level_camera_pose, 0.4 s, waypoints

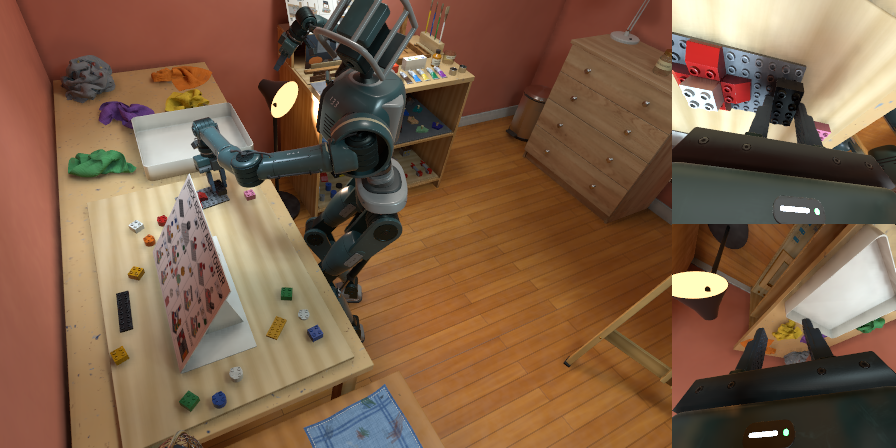R -162 749 1601, -47 88 10, -22 0 -98, 50. L -334 987 1145, 14 97 -19, 83 -1 56, 31. Base. Camera 1037, 5 71 71, 100 -7 0
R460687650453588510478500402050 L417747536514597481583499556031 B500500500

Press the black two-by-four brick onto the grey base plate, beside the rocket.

L417749536514597481583499556001
